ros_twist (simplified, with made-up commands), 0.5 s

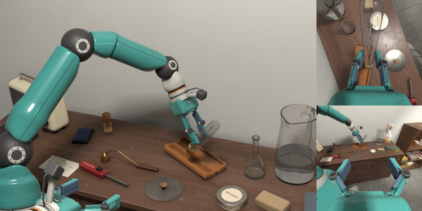R 383 -101 1161, 44 87 -23, 90 -44 3, 96. L 544 443 938, 43 -33 -84, -63 -78 -1, 30. Camera 653 -871 1808, -15 86 -50, 99 14 -6

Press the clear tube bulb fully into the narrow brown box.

right_twist: {linear: {x: 0.000, y: 0.000, z: 0.000}, angular: {x: 0.00, y: 0.00, z: 0.00}}
right_gripper: {position: 0.096}
left_twist: {linear: {x: -0.007, y: 0.055, z: -0.032}, angular: {x: 0.37, y: 0.49, z: -0.10}}
left_gripper: {position: 0.027}
